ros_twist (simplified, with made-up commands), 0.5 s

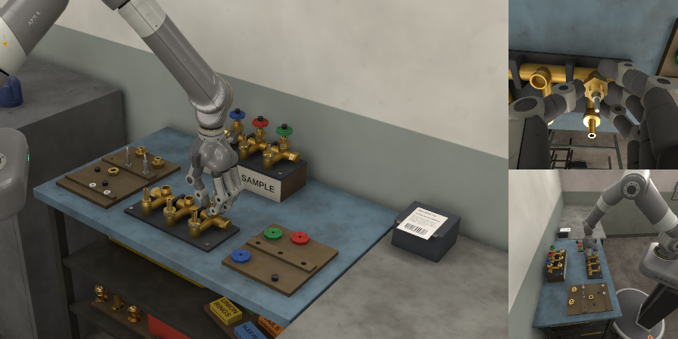R 573 88 72, 1 0 -100, 66 -76 0, 27, tips 0 -23 175, 30 14 176, 0 27 179, -30 13 176. Base. Camera 324 -1283 917, 22 85 -48, 97 -24 2

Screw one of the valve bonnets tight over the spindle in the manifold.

twist: {linear: {x: 0.005, y: 0.001, z: 0.000}, angular: {x: 0.00, y: 0.01, z: -2.06}}
gripper: {position: 0.012}
thumb: {thumb_x: 0.000, thumb_y: 0.000, thumb_z: 0.000}
index: {index_x: 0.000, index_y: 0.000, index_z: 0.000}
middle: {middle_x: 0.000, middle_y: 0.000, middle_z: 0.000}
ring: {ring_x: 0.000, ring_y: 0.000, ring_z: 0.000}
cmd_vel: {linear: {x: 0.000, y: 0.000}, angular: {z: 0.000}}
